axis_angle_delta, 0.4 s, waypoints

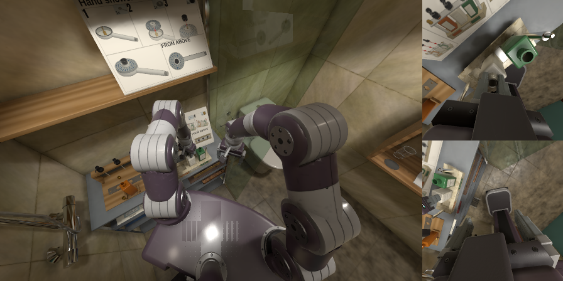R 346 55 354, 0 0 -100, 0 -100 0, 94. L 388 316 161, 1 0 -100, 0 -100 0, 22. Base. Camera 11 27 960, 54 20 -82, 35 -94 0

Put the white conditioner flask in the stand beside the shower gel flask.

right position: 0.0 0.0 0.0; rotation: 0.70 -0.72 -0.02 0.1
left position: 0.0 0.1 0.0; rotation: -0.98 -0.18 0.03 0.5; gripper: 4.4
base: 0.0 0.0 -0.1
